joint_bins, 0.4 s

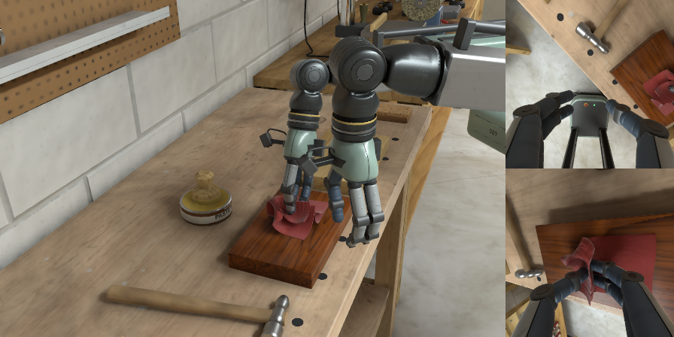R joints 8 91 103 17 -78 125, 630 -184 71, 26 25 -93, -66 -66 -36, 1, tips 0 -10 145, 12 8 147, -12 10 146. L joints -13 101 186 0 -100 103, 633 30 161, 1 0 -100, 0 -100 0, 46, tips 0 32 146, 12 -31 147, -12 -31 147. Torso joints 664. Camera 969 612 615, -28 -84 -47, -94 34 -5

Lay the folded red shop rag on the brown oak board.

110 128 160 89 102 151 0 128 128 128 128 128 128 128 128 128 128 128 128 128 128 128 94 128 128 128 128 128 128 128 128 128 128
